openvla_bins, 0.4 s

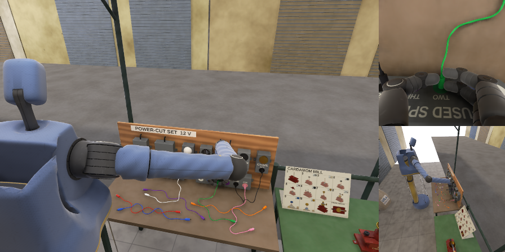R 207 427 1679, 5 82 57, -97 -10 24, 6, tips 0 -16 158, 15 10 159, -15 15 160. Base. Camera 1197, -1 -89 -46

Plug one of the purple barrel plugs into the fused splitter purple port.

128 128 128 128 128 128 35 128 127 127 128 132 129 128 129 128 128 128 128
